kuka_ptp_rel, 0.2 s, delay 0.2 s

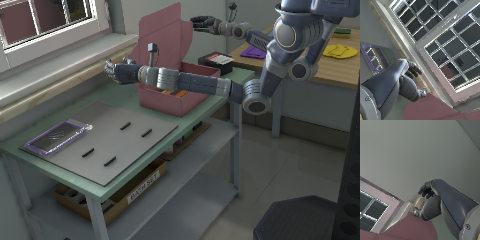R joints -15 25 20 83 1 -17 81, 700 -185 234, 83 56 0, 56 -83 -1, 42, tips 15 23 124, 21 79 125, 4 79 125, -12 80 122, -27 82 109. L joints -15 33 47 80 45 -31 25, 700 294 233, 83 -56 0, -56 -83 0, 42, tips 15 -22 124, 21 -79 125, 4 -79 125, -12 -80 121, -27 -82 110. Torso joints 558. Base. Camera -271 1224 747, 53 -68 -51, -82 -57 -7

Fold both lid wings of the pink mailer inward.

R: PTP_REL {A1 -5.07, A2 -0.51, A3 4.15, A4 1.57, A5 -4.90, A6 -0.26, A7 3.47}
R: GRIP(59.0)
R: SET_thumb({thumb_x -0.2, thumb_y -3.6, thumb_z 0.0})
L: PTP_REL {A1 -3.39, A2 -1.42, A3 1.51, A4 2.39, A5 -2.91, A6 1.31, A7 3.29}
L: GRIP(58.3)
L: SET_thumb({thumb_x 0.1, thumb_y 2.7, thumb_z -0.2})
